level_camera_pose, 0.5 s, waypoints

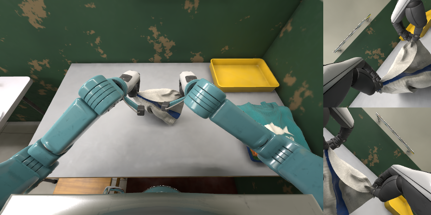R 80 409 342, 1 97 26, 0 -26 97, 0, tips 16 42 123, 21 56 125, 5 55 124. L -96 408 343, 0 97 26, -22 25 -94, 0, tips 14 -41 123, 17 -55 125, 4 -53 124. Base. Head 0 56. Camera 594, 0 83 56, 100 0 0
R520602335501597526500474597000t500500500i500500500m500500500 L476602336500597526478525406000t500500500i500500500m500500500 B500500500 E500500

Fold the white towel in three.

R520596338500595530495470595000t502522490i500482492m500494497 L476596339500595530480530407000t505478490i503517493m501506497
